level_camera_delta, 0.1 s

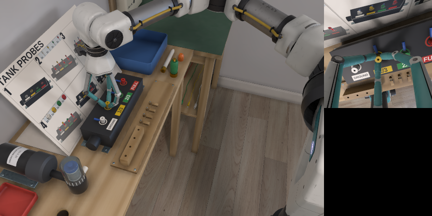R -168 661 631, 0 100 0, 91 0 41, 9, tips 0 -10 199, 10 6 200, -10 5 199. Base. Camera 741, 1 73 68, 100 -1 0

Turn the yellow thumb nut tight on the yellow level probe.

R500500500501513500491t500514495i482489493m517490493 B500500500
